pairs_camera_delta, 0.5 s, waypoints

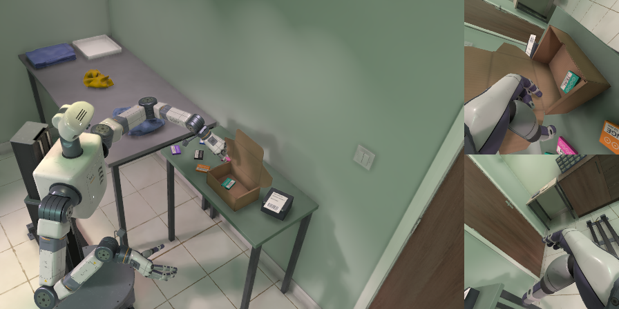R -241 388 1504, 81 -4 59, 49 60 -63, 96, tips 15 -12 123, 21 106 124, 4 106 125, -13 107 122, -28 104 102. L -61 11 2021, 26 50 83, -70 -49 52, 41, tips 15 -9 124, 15 -85 125, 6 -44 74, -10 -40 66, -21 -39 59. Base. Camera 2242, 9 -76 -64

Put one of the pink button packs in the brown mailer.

R: position x=+0 y=+0 z=+0 rotation rx=+0.0 ry=+0.0 rz=+0.1 | L: position x=-46 y=-71 z=+138 rotation rx=-0.7 ry=+27.3 rz=+17.4 grip=+1 thumb thumb_x=+0 thumb_y=+0 thumb_z=+0 index index_x=+0 index_y=+0 index_z=+0 middle middle_x=+0 middle_y=+0 middle_z=+0 little little_x=+0 little_y=+0 little_z=-1 | base forward=+0 left=+0 turn_left=+0.0
